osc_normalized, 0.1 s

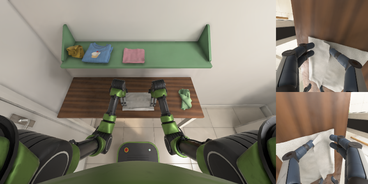R 477 -117 835, -34 7 -94, -94 4 35, 40, tips 0 -29 146, 12 28 146, -12 28 147. L 481 113 835, -34 -7 -94, 94 4 -34, 40, tips 0 29 145, 12 -28 146, -12 -28 147. Base. Camera 102 0 1616, 52 0 -85, 0 -100 0

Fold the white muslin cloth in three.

[0.030, -0.019, 0.012, 0.000, -0.014, 0.000, 0.36, 0.000, 0.000, 0.000, 0.000, 0.000, 0.000, 0.000, 0.000, 0.000, 0.014, 0.009, 0.013, 0.000, -0.026, 0.000, 0.36, 0.000, 0.000, 0.000, 0.000, 0.000, 0.000, 0.000, 0.000, 0.000, 0.000, 0.000, 0.000]
